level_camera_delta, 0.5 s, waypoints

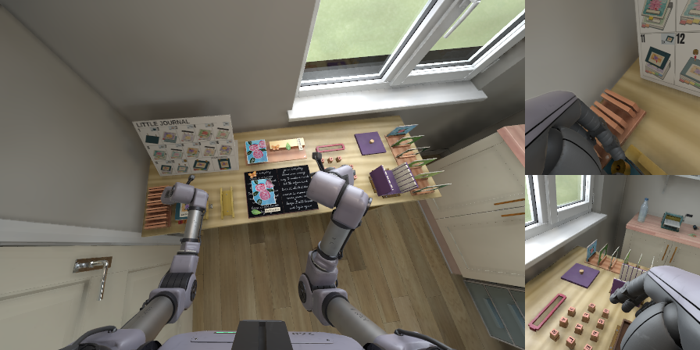R 234 571 237, -8 90 42, 98 0 17, 96, tips 15 -12 123, 26 105 124, 5 106 125, -16 106 122, -40 102 103. L -404 834 217, 0 100 -1, 97 0 -23, 2, tips 13 -34 123, 21 -58 125, 5 -45 63, -12 -43 56, -28 -40 51. Base. Camera 1722, 0 93 37, 100 0 0

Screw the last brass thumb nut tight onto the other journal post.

L497500501501587499498t507468485i498531483m500501501r500500500l500501501 B500500500
